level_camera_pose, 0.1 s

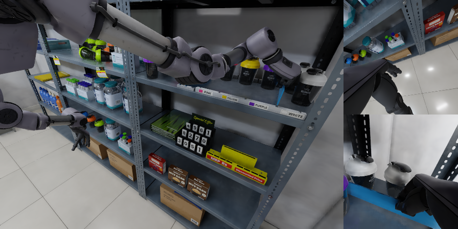R 469 206 621, 29 91 31, 83 -8 -56, 0, tips 15 41 125, 21 54 126, 5 54 125, -12 43 56, -28 40 51. L -538 671 732, -19 87 -46, -16 -49 -86, 96, tips 15 12 123, 26 -105 124, 5 -106 125, -16 -106 122, -40 -102 103. Base. Camera 1529, 2 50 87, 100 -3 0
R617551405529591531583492444000t500500500i500500500m500500500r500500500l500500500 L366668433481587454484451414096t500500500i500500500m500500500r500500500l500500500 B500500500

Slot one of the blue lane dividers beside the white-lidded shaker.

R618553406529591529583492444000t506534482i498479490m500486492
